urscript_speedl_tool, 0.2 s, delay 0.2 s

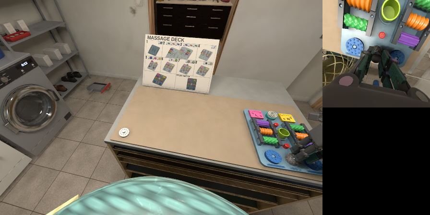R 505 460 207, 0 100 1, 98 0 -18, 23. Camera 541, 0 73 69, 100 0 0

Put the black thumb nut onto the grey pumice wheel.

speedl(in_tool([0.002, -0.003, 0.024, 0.00, 0.00, 0.00]), a=5)
rq_move(217)
